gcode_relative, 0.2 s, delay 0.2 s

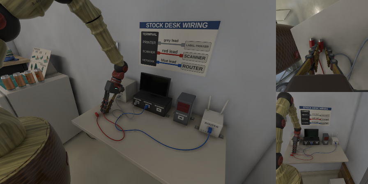R 442 165 30, -46 -10 -88, 86 19 -47, 20. Base. Camera 312 -476 483, 43 77 -47, 87 -49 1

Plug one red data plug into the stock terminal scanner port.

G91 G1 X-6.0 Y-1.2 Z-2.3 A0.9 B-5.5 C0.0 S19.9
